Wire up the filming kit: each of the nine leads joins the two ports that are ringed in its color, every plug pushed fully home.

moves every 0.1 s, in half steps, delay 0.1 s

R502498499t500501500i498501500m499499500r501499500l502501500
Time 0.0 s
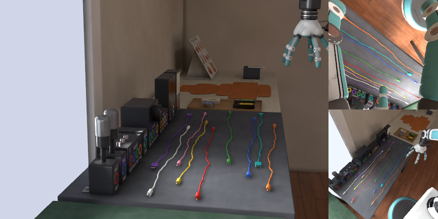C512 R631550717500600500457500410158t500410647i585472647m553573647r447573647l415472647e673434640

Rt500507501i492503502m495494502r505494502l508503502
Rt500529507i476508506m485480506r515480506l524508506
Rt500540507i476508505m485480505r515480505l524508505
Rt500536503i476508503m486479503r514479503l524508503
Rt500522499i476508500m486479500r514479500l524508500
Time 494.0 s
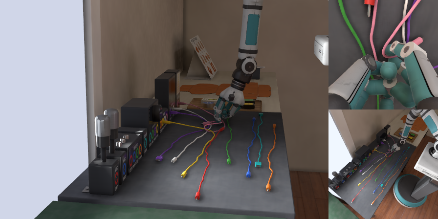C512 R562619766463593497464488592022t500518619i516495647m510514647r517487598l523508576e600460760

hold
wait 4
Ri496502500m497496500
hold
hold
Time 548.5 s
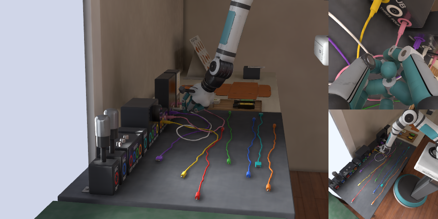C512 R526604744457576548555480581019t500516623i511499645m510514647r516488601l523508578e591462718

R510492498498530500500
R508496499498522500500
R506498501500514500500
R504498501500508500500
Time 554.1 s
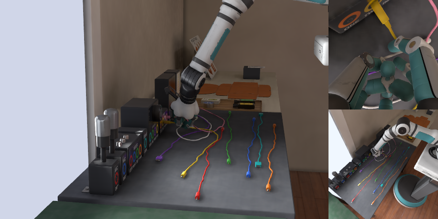C512 R517615728484584551597523493021t500512626i525492647m515521647r514490605l522508582e585479707

hold
Ri491503500m494492500
Ri490503500
Rt500515474i490503500m494492500
Rt500515473i492503499m495494499
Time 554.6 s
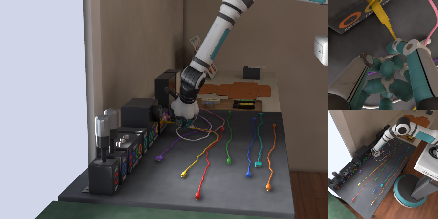C512 R517615728483584551597523494017t500513627i519494647m512516647r514490606l522508582e585479708

Ri495502499
Rt500515476
hold
hold
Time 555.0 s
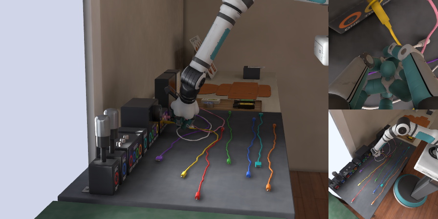C512 R517615728483584551597523494013t500512626i513495647m507512647r514490605l522508582e586479708

Rt500515475
Rt500515474
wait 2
R500496488500496502500t500516476
R497492474501494504500
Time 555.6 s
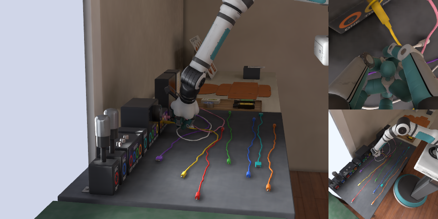C512 R517615728483584551597523494013t500512626i512495647m507512647r514490605l522508581e586479708

R496488468501492504500
R496486470500490502500
R500484469500486500500t500515475
R504482469502480498500t500515474
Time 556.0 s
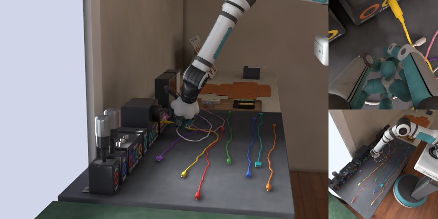C512 R515613721478583550597525501013t500513627i512495647m507512647r514490605l522508581e587477704

R509476470501476496500t500515474
R512474469500472492500t500515477
R515472471502468491500t500515477
R517472472502466489500t500515476
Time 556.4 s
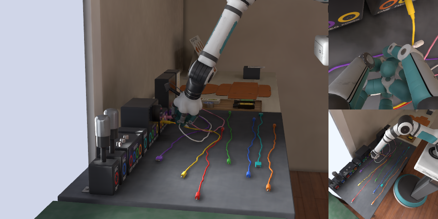C512 R517608714472584547596521520013t500513626i513495647m507512647r514490605l522508581e589472701

R518472474502466489500
R516476477502464491500t500515475
R516480477504464491500t500515474
R518482478504464491500t500515474
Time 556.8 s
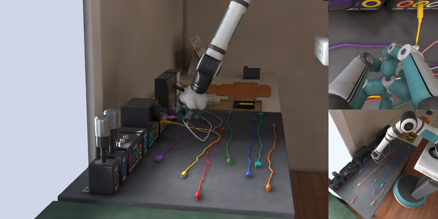C512 R520603707466585540587512548014t500513626i512495647m507512647r514490604l522508581e594463699

R517484481503464493500t500515476
R517486481503464493500
R515488481505464493500
R515488483505464493500
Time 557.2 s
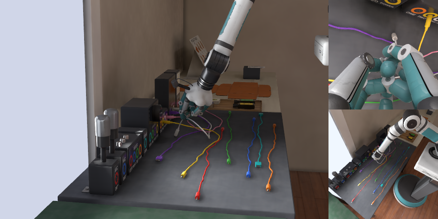C512 R523600702461586532571506570014t500513626i512495647m507512647r514490604l522508581e597458699

R515488483505464495500t500515475
R515490483505464495500t500515474
R515490485505464495500
R515492485505464495500t500515477
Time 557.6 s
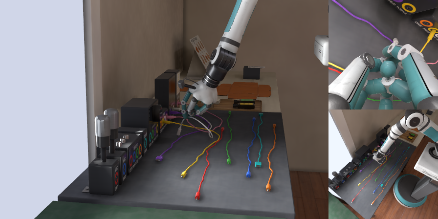C512 R525598698457587526552501585014t500513625i512495647m507512647r514490604l522508581e599455699

R513492485506464497500t500515477
R513492485506464497500
R513492485506464497500t500515476
R510492486506464499500t500515475
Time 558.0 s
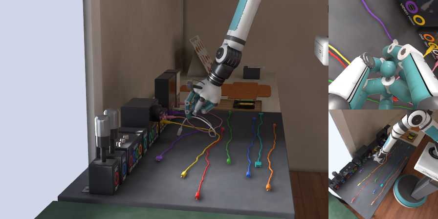C512 R528597695454587517527495596014t500513626i512495647m507512647r514490604l522508581e601452700

R509494484506464499500t500515474
R509494484506464499500
R510494486504464499500t500514477
R506494487504464499500
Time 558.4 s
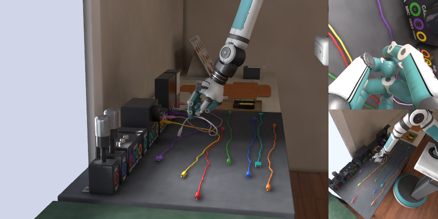C512 R529596690451587508500490600014t500514625i512495647m507512647r515490604l522508581e602450700

R503494485504462499500
R503496485504462499500t500514476
R503498485502464502500t500514475
R499496486502464502500t500515474
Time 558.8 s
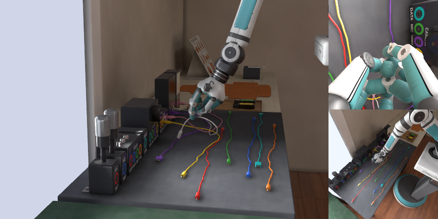C512 R530595686450587496469487594014t500513626i512495647m507512647r515490604l522508581e602449702

R499496486502466500500
R498496488502468500500t500515477
R498498488502470502500
R496498489500470502500
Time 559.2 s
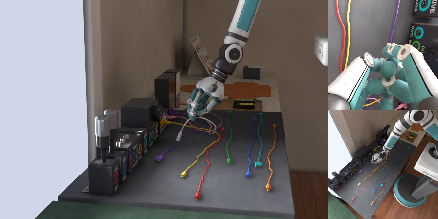C512 R529595683452587487450486585014t500514625i512495647m507512647r515489604l522508580e602449704

R496498489500472502500t500514476
R496498489500472500500t500514475
R493500487500472500500
R493500487500472500500t500514475
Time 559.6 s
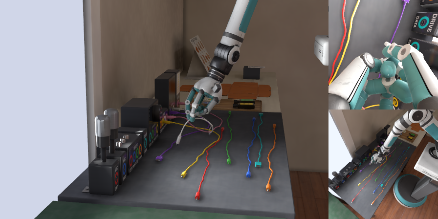C512 R528595680456587478434485573014t500514625i512495647m507512647r515489604l522508580e601450706

R493500487500470500500t500514477
R493500485500468500500
R491500485498466500500
R489500484498464500500t500514476
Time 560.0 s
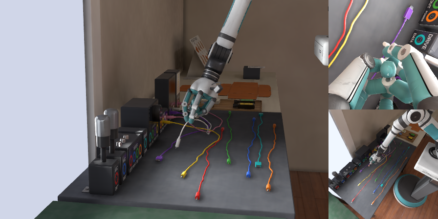C512 R525596676462587468419485556015t500514625i512495647m507512647r515489603l522508580e599452707

R488500482500462500500t500514475
R488502482500462502500
R489500484500464502500
R489500484500468500500t500514477
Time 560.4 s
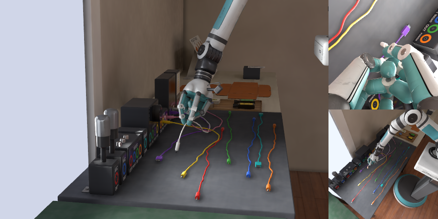C512 R523597672472587459407485532015t500514624i512495647m507512647r515489603l522508580e596456709

R491498487500476500500
R497500493500482500500
R499498496t500514476
R502498500498496500500t500514475
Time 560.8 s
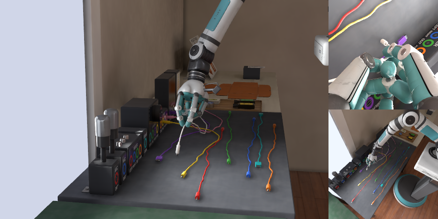C512 R521597669479587455402485516015t500514625i512495647m507512647r515489603l522508580e593459709

hold
R500498502500500500500
Rt500514477
hold
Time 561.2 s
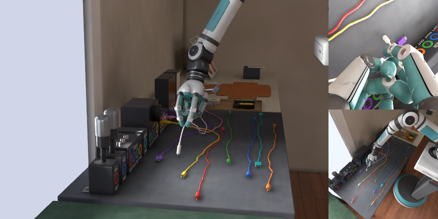C512 R521597669480587455402485515015t500514624i512495647m507512647r515489603l522508580e593460709

hold
Rt500514476
hold
Rt500514475
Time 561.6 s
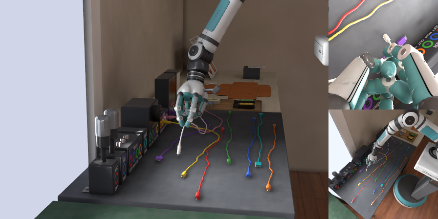C512 R521597669480587455402485515015t500514625i512495647m507512647r515489603l522508580e593460709

R503506504
R503518506500498500500t500514477
R503526507
R504526511500498500500
